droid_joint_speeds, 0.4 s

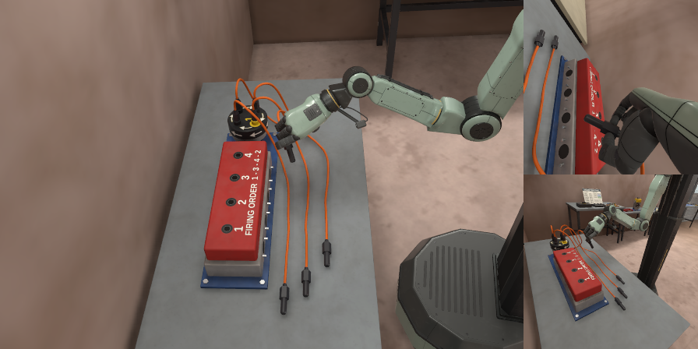R joints -6 8 108 24 -58 -65, 682 137 1018, 62 -10 -78, 46 85 26, 7, tips 24 37 129, 24 72 131, 8 54 74, -14 52 66. Torso joints 741. Camera 407 1102 1969, 23 -64 -73, -97 -24 -9

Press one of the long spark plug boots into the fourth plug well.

[0.06, 0.19, -0.30, 0.33, 0.18, -0.92, 1.00, 0.000, 0.001, 0.002, 0.000, 0.002, 0.001, 0.000, 0.000, 0.003, 0.000, 0.000, 0.003, 0.000]
